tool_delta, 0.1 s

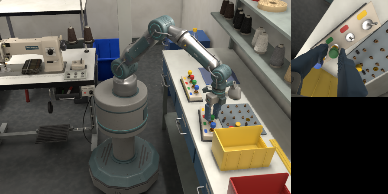R 351 947 1221, 0 100 -1, 85 1 53, 33. Camera 1025, 0 56 83, 100 0 0

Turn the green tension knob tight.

R508497500500500440500
